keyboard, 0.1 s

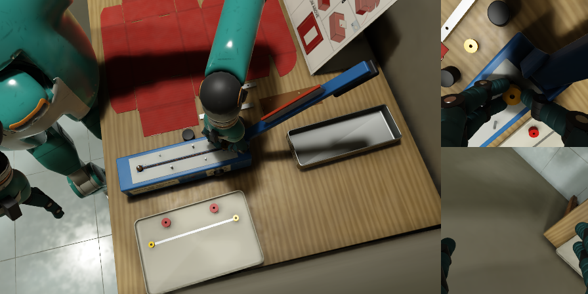R -360 544 50, -23 88 -42, 52 48 71, 126, tips 0 -75 146, 12 74 147, -12 74 147. L -20 731 277, 1 100 -1, 83 -1 -56, 12, tips 0 15 145, 12 -13 147, -12 -15 147. Base. Camera 829, -4 94 34, 100 5 0

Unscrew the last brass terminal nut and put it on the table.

L> a1 e9 z3 thumb 0 1 0 index 0 -1 0 middle 0 -2 1
